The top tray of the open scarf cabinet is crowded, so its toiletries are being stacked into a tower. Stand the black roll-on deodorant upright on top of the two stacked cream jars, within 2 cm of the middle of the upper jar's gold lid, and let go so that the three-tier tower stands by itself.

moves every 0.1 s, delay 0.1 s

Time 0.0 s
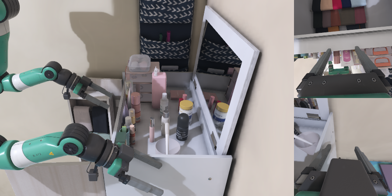C531 R507630359584554499498500400080e395607361 L459630460584554498502500600080e347607462

hold
L501492496499501498500
L502480490499503494500
L506462481494505488500
L510446472488506481500
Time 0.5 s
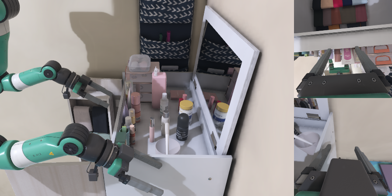C531 R507630359584554499498500400080e395607361 L459627458586551497503501600080e347607462

L515437466479506475500
L519436464469505472500
L522442467460504471500
L524448471452503472500
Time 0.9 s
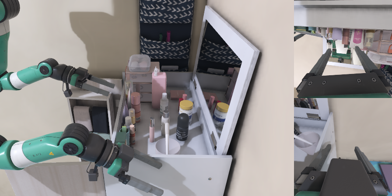C531 R507630359584554499498500400080e395607361 L464608448595526483512522597080e346607463

L525456477446501474500
L526463482442501477500
L526471487439499481500
L527477491437498485500
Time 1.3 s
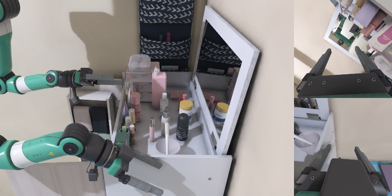C531 R507630359584554498498500400080e395607361 L472595441597487477525566571080e351608465

L527484495435496489500
L528490499434493493487
L528496501433491496500
L528501502434488499500
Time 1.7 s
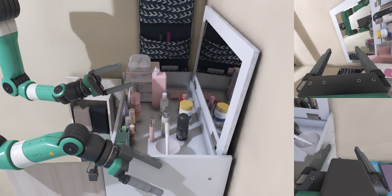C531 R507630359584554498498500400080e395607361 L480589438594466498534593514080e365611465

L527506502434485502500
L526510502435483506500
L525514502436481509500
L525516501436480511500
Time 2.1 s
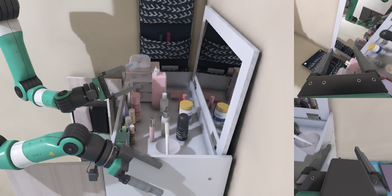C531 R507630359584554498498500400080e395607361 L489590439592479534536582455067e382611455

L525519500438478515500
L524521498439477518500
L525523496441477522500
L525524494444478526500
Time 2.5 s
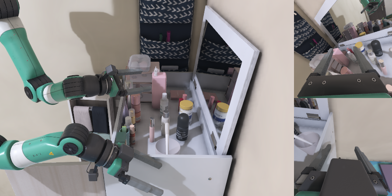C531 R507630359584554498498500400080e395607361 L497596440580523555542544420067e399603440

L527524492447482529500
L528524491451488529500
L526521491459492526500
L521518493469495522500
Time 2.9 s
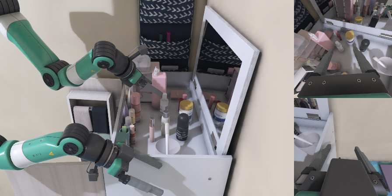C531 R507629359584554498498500400080e395607361 L506604437556572541550510414067e421587435

L514512495480497517500
hold
L503503499
hold
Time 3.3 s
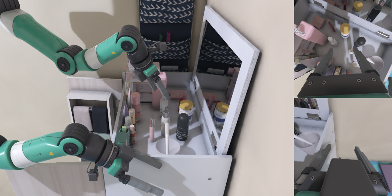C531 R507629359584554499498500400080e395607361 L510607436540588525553500415067e433575439

hold
hold
B501501498
B508505487
B519511470
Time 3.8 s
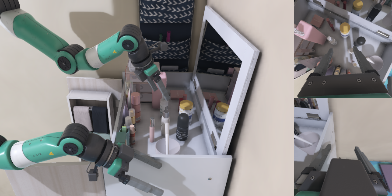C531 R507630359584554498498500400080e395607361 L510607436540588524552500415067e434574439

B530516455
B533517451
B527515458
B515508476
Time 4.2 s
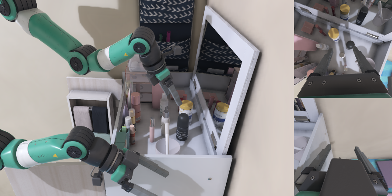C531 R511629350584554489487500401080e400607364 L523607426542588520543500410067e447575437

hold
hold
hold
hold
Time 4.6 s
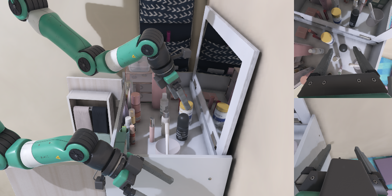C531 R512630346583554486483500401080e402607365 L527607421543588518539500408067e452574436

hold
L501511501500501501494
L502523502499501502500
L505540504499502504500
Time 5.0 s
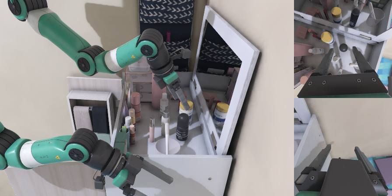C531 R512630346583554486483500401080e402607365 L527609421543589518538500408061e451575436

L507551504498503504500
L509555504
L509552504
L508543503
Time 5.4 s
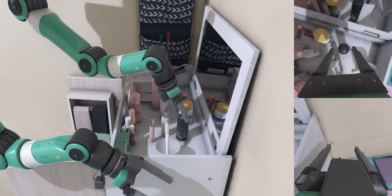C531 R512630346583554486483500401080e402607365 L529624423540590516536500407061e452576439

L507533503
L505522502
L503514501
hold
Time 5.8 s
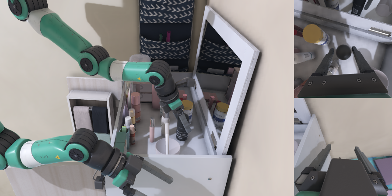C531 R512630346583554486483500401080e402607365 L531634424540590515536500407061e452576440

hold
hold
L500501500500500501477
hold
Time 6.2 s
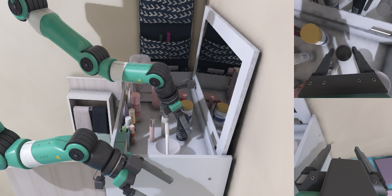C531 R512630346583554486483500401080e402607365 L531635424540590515536500407061e452576440

hold
L500500500500500500500
hold
hold
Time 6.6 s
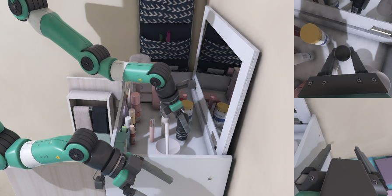C531 R512630346583554486483500401080e402607365 L531635424539591515536500407042e453575440

L500500500500500500493
L500500500500500500504
hold
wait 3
L500493500
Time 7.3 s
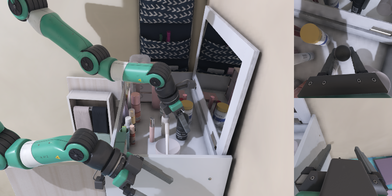C531 R512630346583554486483500401080e402607365 L531635424539591515536500407042e453575440

L500484500
L500468500
L501454501
L501442503
